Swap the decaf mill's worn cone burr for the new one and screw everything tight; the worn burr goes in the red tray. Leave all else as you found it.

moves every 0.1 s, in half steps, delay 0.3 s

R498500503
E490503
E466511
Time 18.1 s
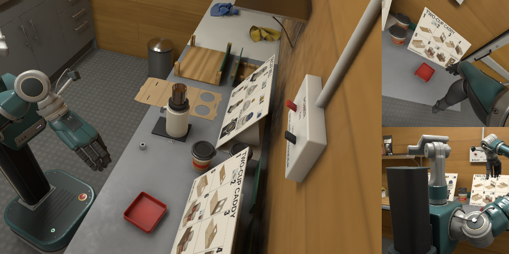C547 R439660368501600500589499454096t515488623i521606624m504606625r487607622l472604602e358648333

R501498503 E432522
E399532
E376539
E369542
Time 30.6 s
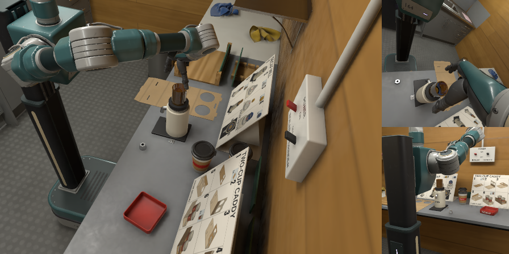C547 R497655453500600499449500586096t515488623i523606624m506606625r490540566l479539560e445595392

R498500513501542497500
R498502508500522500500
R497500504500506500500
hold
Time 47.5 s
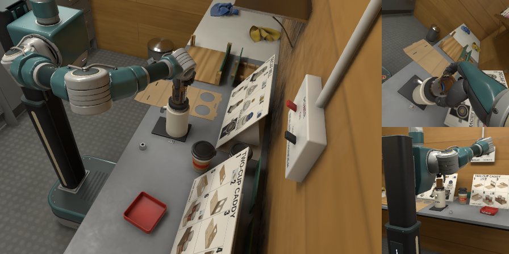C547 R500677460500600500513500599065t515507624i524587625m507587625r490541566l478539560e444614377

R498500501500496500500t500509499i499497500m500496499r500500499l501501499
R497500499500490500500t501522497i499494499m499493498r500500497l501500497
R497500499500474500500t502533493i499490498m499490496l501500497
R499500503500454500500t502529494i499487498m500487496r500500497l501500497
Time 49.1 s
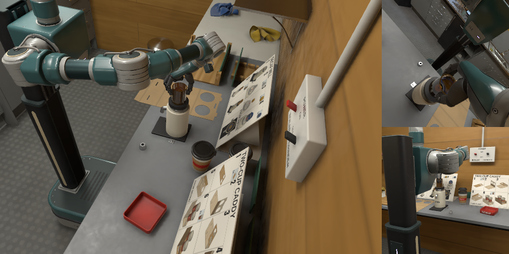C547 R500677460500600500401500487050t517513624i524578625m506579625r490542557l479541552e463623413

R496498505498388501500e495486496
R494498506500388500500e498500476
R494498506500390500500e494496464
R494496506500390500500e482460467
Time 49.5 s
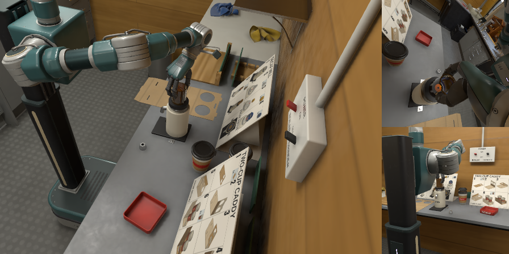C547 R500677460500600500440500420050t517513624i524578625m506579625r490542556l478542551e462614421

R494496506500388500500t497530493i499484497r500501500e472440465
R493498504498388501500e469452448
R492498502500388500500e471480427
R492498502500390500500e471500411
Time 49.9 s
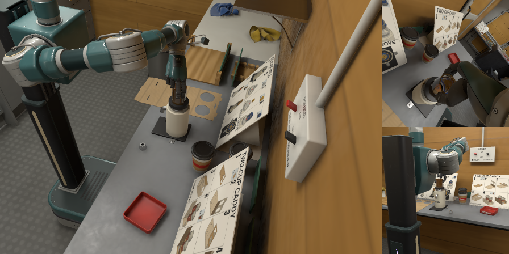C547 R501677460500600500515500401050t517514624i524579625m506579625r490542556l478542551e460610415

R494498501500390500500e466508405
R494498501500388500500
R493498499503388501500
R493500499503392501500
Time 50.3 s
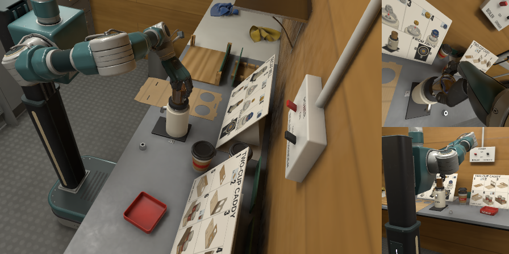C547 R500676460500600499581500442050t516514624i525578625m507580626r490543556l478542551e455604401

R495500498502410499500
R496498500502434499500
R496498500502464499500
R497500499502486499500
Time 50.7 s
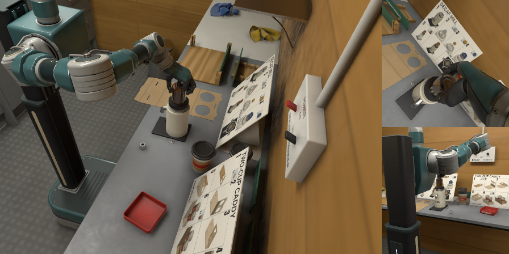C547 R500676460500600499599500516050t516514624i525578625m507580626r490543556l478542551e446608382

hold
hold
R497500499500504500500t499522496i498488498m500487497
R497500499498510501500t499508499i499496499m500496499
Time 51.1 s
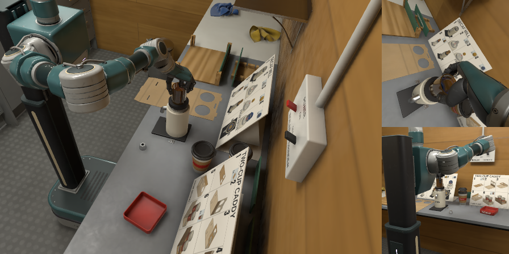C547 R500676460501600500592499538050t515514624i525578625m507580626r490543556l478542551e443612376

R497498499498526501500t500499500i500501500m500501500e507484517
R497498499500546500500i500501500
R497500499500574500500t500498500i500501500m499501500
R497500502500598500500t500498500i500501500m500501500
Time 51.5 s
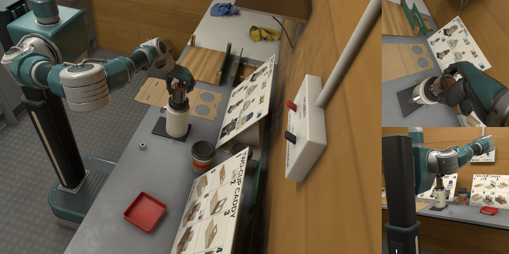C547 R500676460500600500594500535051t515514624i525579625m507581626r490543556l478542551e443611376

R498498505497608499500t500494500i499504500m500504500r500499501l500499501e547474593
R500498504497610499500t500493500i498507500m500507500r500500503
R499498503497610499500t500495500i498505500m500504500r500498506l500498505
R499498503497610499500t500498500i499502500r500499503l500499504
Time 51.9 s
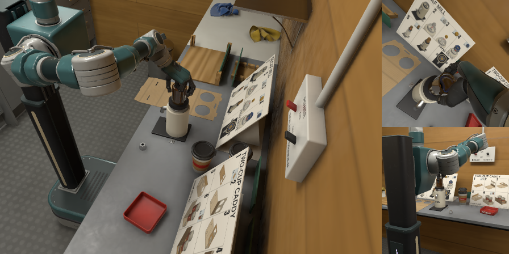C547 R500676460500600501599500486056t515512624i526583625m507583626r490543556l478542551e448607386

R499498503497610499500i500499500m500499500r500497504l501498504e530508584
R497498504500610500500r500498504l501499503e528524571
R497500504500610500500t500501500e531554552
R498502501498610501500l500500502
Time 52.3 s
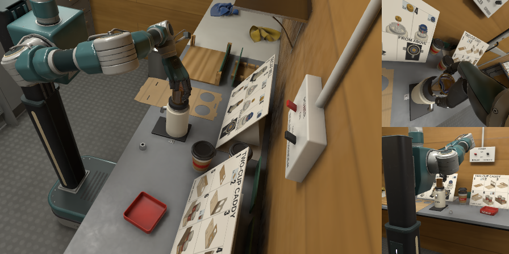C547 R500676460500600500551500414068t515506624i524588625m507588626r490541561l478540555e456606405

R498500501498610501500r500501501e514520545
R498498501499608498500r500501501l500500501e503494539
R497498502499608498500e502498524
R498498501499608498500
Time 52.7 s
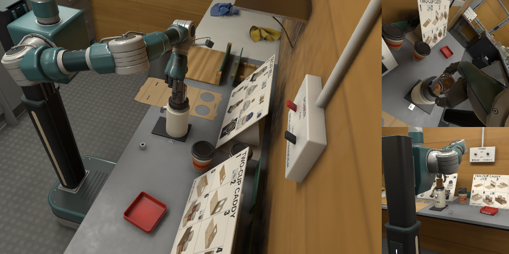C547 R500676460499600500473500404066t515506624i524587625m507588626r490539565l479539558e462614417

R500500500499608498500e509546475
R498500501500610500500e506560449
R496502497500610500500
R496500497499610498500e489530422
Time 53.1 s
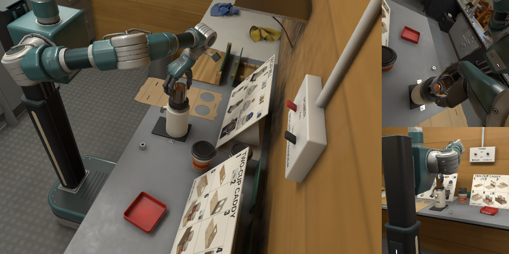C547 R500676460501600499412500452066t515506624i524587625m507588626r490540566l479539559e463614422

R496500500501608497500
R497500502501610497500
R497500502501610497500
R497500502501610497500
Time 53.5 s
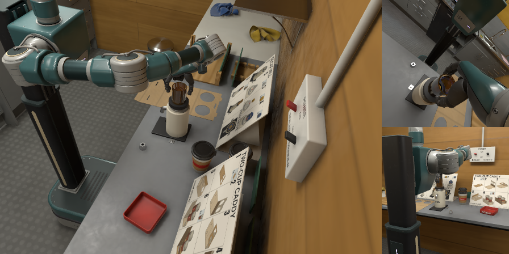C547 R500676460500600499405500530066t515506624i524587625m507588626r490540566l479539559e463623409

R497498502501610497500
R497498504501606497500
R497498504502588499500
R497498504502564499500
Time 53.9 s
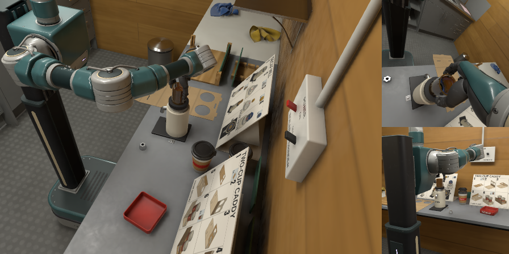C547 R500676460500600499455501589066t515506624i524587625m507588626r490540566l479539559e455622389

R497500504501536497500
R497500504
hold
hold
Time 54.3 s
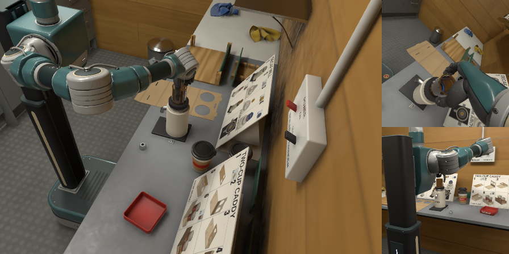C547 R500676460499600500508500600066t515506624i524587625m507588626r490540566l479539559e445615378

Rt500506500i500494500m500494499
Rt500512500i500488500m500489499
R499500503500498500500t500512500i500488500m500488500
Rt500501500i500488500
R499500503500496500500t500509499i499497500m499496499r500500499
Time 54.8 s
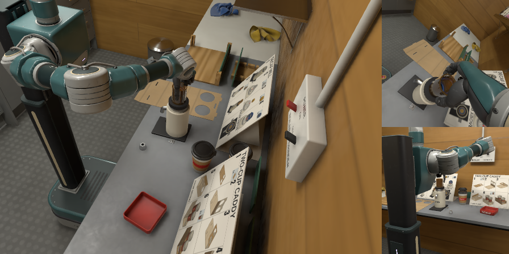C547 R500676460500600500513500599063t515508624i524586625m507586626r490540566l479539559e444613377

R498500501498490501500t501522497i499494499m499492498r500500497l501501498
R497500499498474501500t502532493i498490497m499489496
R498500501500454500500t501529494i499488497m500487496r500500497l501501497
R499500503500426500500t501530493i499484497m500484496r500500497
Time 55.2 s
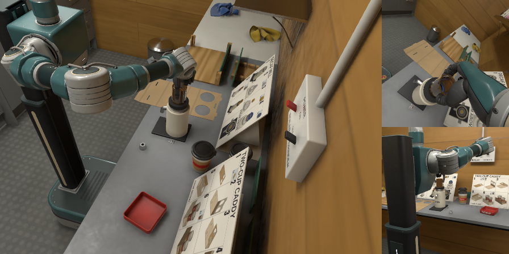C547 R500676460500600500512500599052t515511625i524577626m507579626r490540566l479539559e445614377

R500500504500402500500l500500498
R498498505500392500500t500529493r500500497l500500498
R498498505500390500500
R498498505500390500500t499530493r500501497l500501498
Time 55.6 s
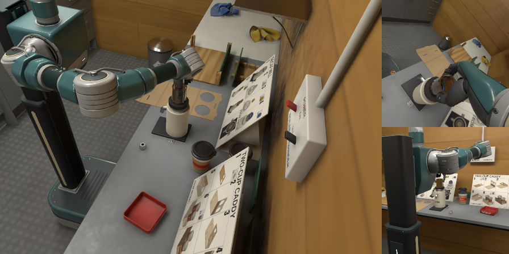C547 R500676460500600500479500598050t516515624i524579625m506580625r490540562l479540556e449620381

R498498505498390501500
R498498505498390501500e529492598
R498498505498390501500r499501498l500501498e518476591
R497498506498390501500e506454581
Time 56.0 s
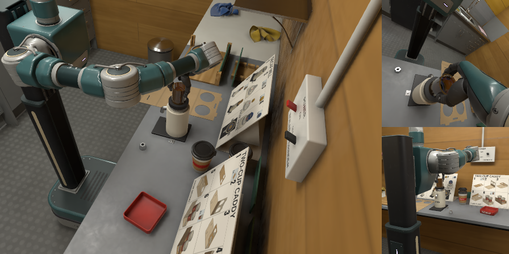C547 R500676460501600500422500562049t517514624i524578625m506579625r491540559l479540554e460625399

R497498506498390501500e500446571
R497496506498390501500
R496498505498388501500
R496498505498388501500t497530493m500485496r500501500e495486496
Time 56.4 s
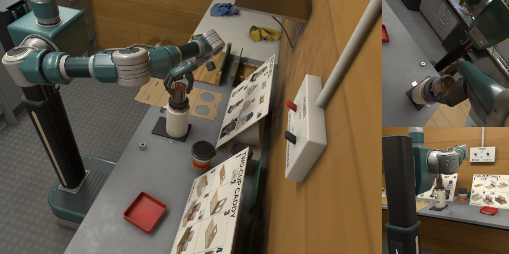C547 R500676460501600500403501478050t517514624i524578625m506579625r490542556l478542551e463620417

R494498506500390500500e497500474
R494498506500390500500e493496463
R494498506500388500500e482460467
R493498504498388501500e471440464
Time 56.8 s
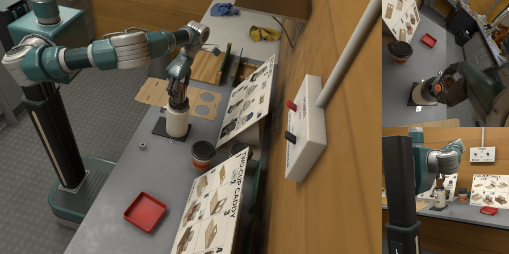C547 R500676460500600500448500414050t517514624i524578625m506579625r490542556l478542551e462613421

R493498504500390500500e469452448
R494498501500390500500e473484426
R494498501500388500500
R494500501500388500500
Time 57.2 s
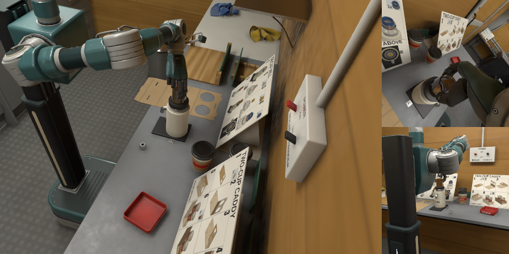C547 R501676460500600500525500403050t517514624i525578625m507580625r490542556l478542551e459606413

R494500501502390499500
R496502502503390501500
R496502502503392501500
R497500502502410499500
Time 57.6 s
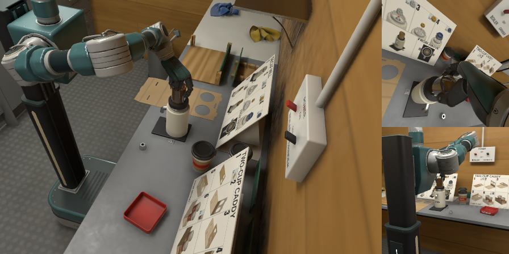C547 R500676460500600499587500451049t514514624i524578625m507580625r490542556l478542551e453604397

R496498500502432499500
R496496502503462501500
R497492504
R496494505500498500500
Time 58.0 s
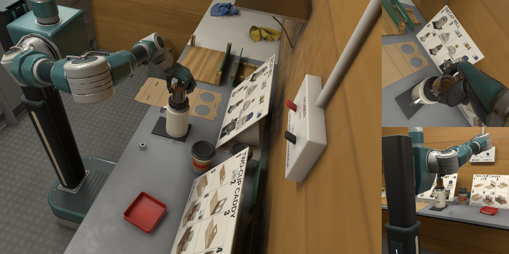C547 R500675460500600499598500522049t514515624i524578625m507580625r490542556l478542551e444609379

Rt503529494m500483496
hold
R498498501
hold
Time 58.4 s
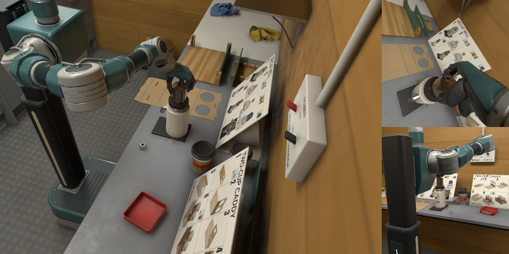C547 R500675460500600500593500538049t513515624i524578625m507581625r490542556l478542551e442611376

hold
R497474504t504530493
R498450501500504500500
R497442481500528500500e480460502
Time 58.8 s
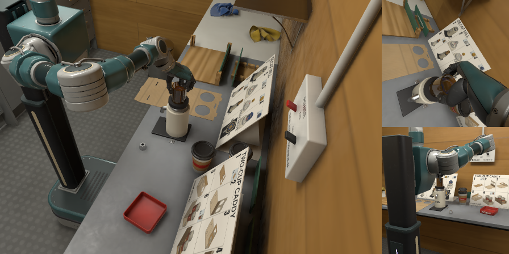C547 R500674460500600500592500538050t513514624i525578625m507580625r490542556l478542551e442610376

R494452460500554500500
R491470443498578501500
R491490434498592501500
R491500430498598501500
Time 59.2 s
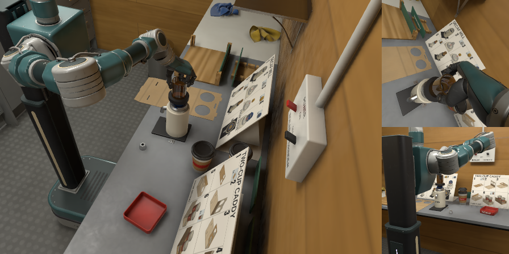C547 R500667458500600500595500531050t515514624i525577625m507580625r490542556l478542551e440606376

R491502430497600499500e505474525
R490502428497602499500e508478527
R490502428497600499500e514488524
R490508428498600501500e516498521
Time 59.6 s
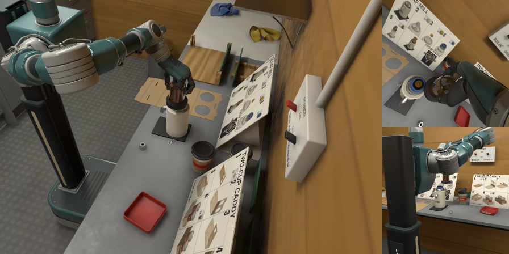C547 R498663445500600501595500469050t515514624i525577625m507580625r490542556l478542551e438599378

R489522431498600501500
R491552439498596501500t504530493m499484495
R493584449498590501500
R493612467497570502500
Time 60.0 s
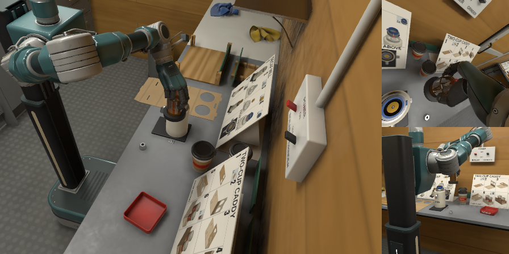C547 R497664429501600501551500414050t515514624i525577625m507580625r490542556l478542551e439596383

R494624485497548502500
R496628497498536501500
R497626502499530498500e535572517
R497616502499522498500
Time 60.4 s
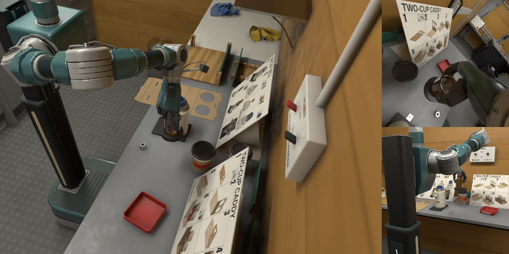C547 R496677418500600501495501400050t516514624i524578625m507579625r490542556l478542551e447605385

R498600501500514500500
R499570503500508500500
R498542501
R497518504t501531493i498485498m499485496
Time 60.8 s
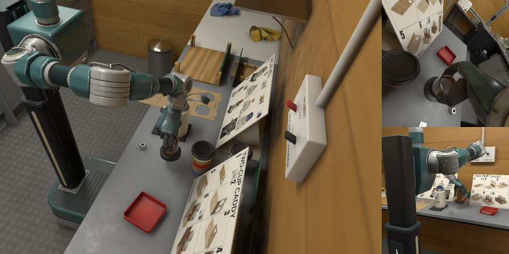C547 R496707417500600499468499405050t517514624i524578625m507579625r490542556l478542551e454621389

hold
R499500503
hold
Rt500523496i498488498m500488497
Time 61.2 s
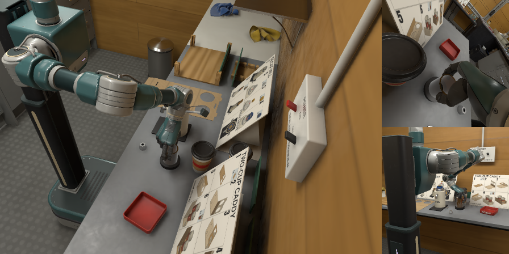C547 R496717417500600499464499407049t517514624i524578625m507579625r490542556l478542551e456628390

Rt500508499i499496499m500496499
Rt500499500i500501500m500501500
Rm500501500
R499496503t501499500i500502500m500501500
R499474503t501498500i500502500m500502500
R499446503500504500500t500494500i500505500m500505500r500499501l500499501
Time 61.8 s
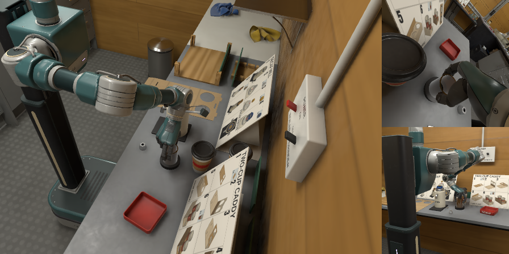C547 R496717417500600500465500406052t516513624i524579625m506581625r490542556l478542551e456628390

R499412503500514500500t499490500i500510500m500510500r500497503
R497390504500528500500t499489500i500512500m500512500r500498506l501498505
R499376507500540500500t499493500m500508500l501499504e487444501
R501378513500550500500m500503500r500500503l501498504e492430523
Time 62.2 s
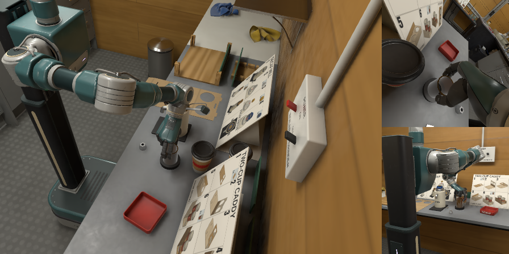C547 R496712417500600500464500407058t517510624i524582625m506584625r490542556l478541551e455625390

R503398535500568500500r500500502l500499503e503444539
R506424556498586501500r500500502e515480544
R507462571498596501500r500500502e522510540
R508490576500598500500r500500502l500500501e523522533
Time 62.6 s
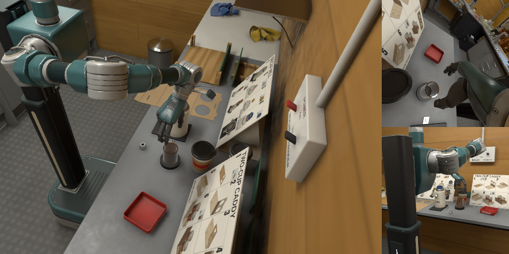C547 R496688418500600500440500420080t515499625i524594626m506595625r490540562l479539556e452612390

R507504578499600498500r500500502l500500501
R507506578500600500500
R506506581500598500500l501501501
R508508580502598499500
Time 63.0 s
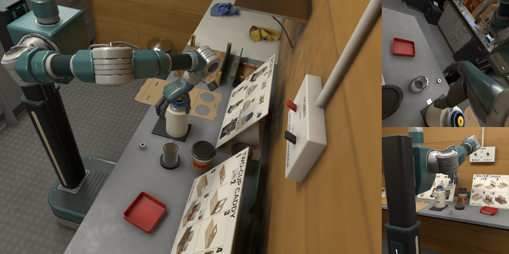C547 R497678431500600500404500474080t515499625i524594625m506595625r490540565l478538558e456610398

R507508578501596497500
R506506572500590500500
R504504557502570499500
R503506539502548499500
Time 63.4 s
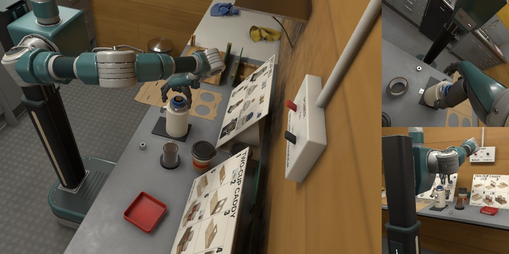C547 R499679448500600499410500543080t515499625i524594625m506595625r490540566l479539559e457613398

R500504521502526499500
hold
hold
hold
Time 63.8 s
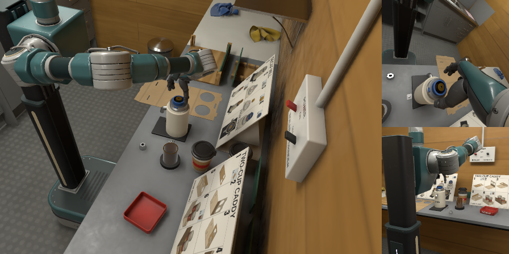C547 R500679459500600500443500582080t515499625i524594625m506595625r490540566l479539560e454611395

hold
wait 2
R501518502499502498500t500505500i500495500m500494500
R500534500499504498500t500511500i500489500m500489500
R500538500t500511500i500488500m500488500
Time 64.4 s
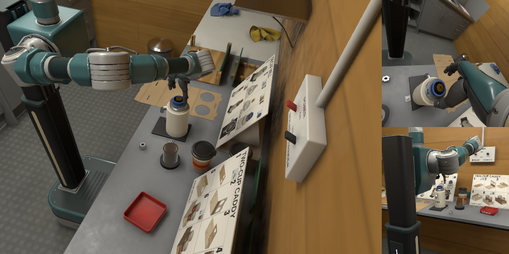C547 R500680460500600500446500584080t515499625i524594625m506595625r490540566l479539560e454611394

R498528501500502500500t500511500i500489500m500488500
R499516503t500510500i500488500m500488500
Rt500510500i500488500m500488500
Rt500509500i500493500m500490500
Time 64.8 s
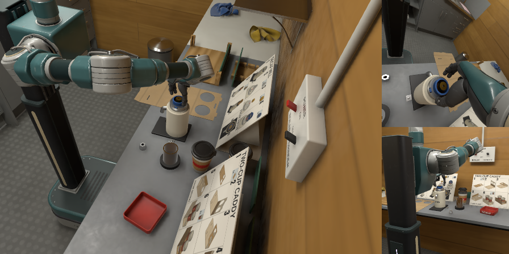C547 R500685460500600500448500585061t515508625i524584626m506585625r490540566l479539560e455614393

Rt500500499i500498499m500499499
Rt500508498i499496499m500497498r500500498l500500499
Rt501515497i499493498m500494497r500500497l500500497
Rt501517497i499492498m500492497r500500497
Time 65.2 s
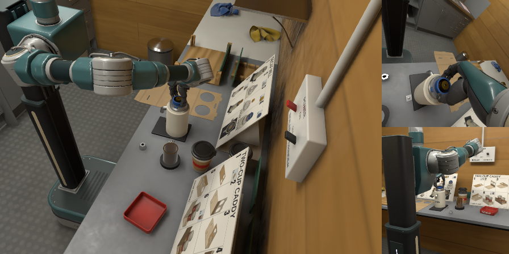C547 R500687460500600500448500586042t515516625i524573626m506574626r490540566l479539560e455615393

Rt501517497i499490498m500490497r500500497l501500497
Rm500490498r500500497
Rr500500497l501501498
R498496501r500500497l500500498
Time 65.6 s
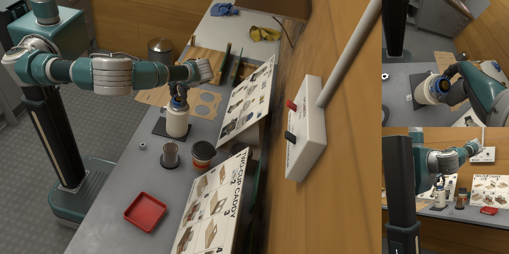C547 R500687460500600500448500586041t515518624i524573625m506574625r490540563l479539557e455615393

R498476501
R498452501r500501497l500500498
R494428494
R485424481
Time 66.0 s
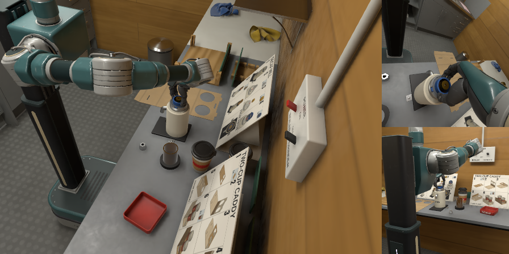C547 R500687460500600500448500586041t515518624i524573625m506574625r490540560l479540554e455615393

R465446449500502500500r499501499l500501499
R446478415
R436496396500504500500
R435500394r500502499l500501499
